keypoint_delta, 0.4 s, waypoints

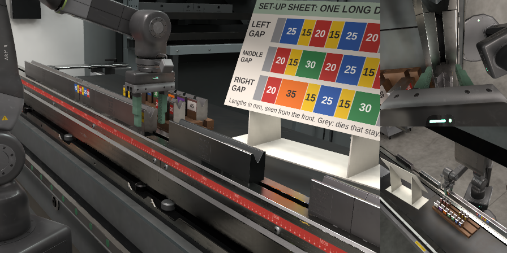R -90 286 1142, 0 100 0, -83 0 -56, 55. Base. Camera 339, 1 25 97, 100 -3 0

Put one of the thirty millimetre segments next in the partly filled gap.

R499449511503499501503500501 B500500500
